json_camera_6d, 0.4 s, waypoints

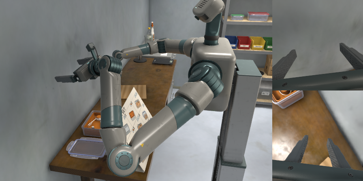R -192 -3 1765, -25 94 23, -62 -34 70, 56. L -292 -89 1067, -76 0 65, 53 -59 61, 128. Base. Camera 907, -2 -90 -44
{"right": {"position": [-0.192, -0.003, 1.765], "rotation": [-0.741, -0.030, -0.671, -0.624, -0.337, 0.705], "gripper": 0.056}, "left": {"position": [-0.292, -0.089, 1.067], "rotation": [-0.388, -0.806, -0.448, 0.525, -0.593, 0.611], "gripper": 0.128}, "base": [0.000, 0.000, 0.000]}

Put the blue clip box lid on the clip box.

{"right": {"position": [-0.191, -0.003, 1.766], "rotation": [-0.741, -0.030, -0.670, -0.624, -0.336, 0.705], "gripper": 0.055}, "left": {"position": [-0.297, -0.024, 1.224], "rotation": [-0.685, -0.672, -0.282, 0.456, -0.697, 0.553], "gripper": 0.128}, "base": [0.000, 0.000, 0.000]}
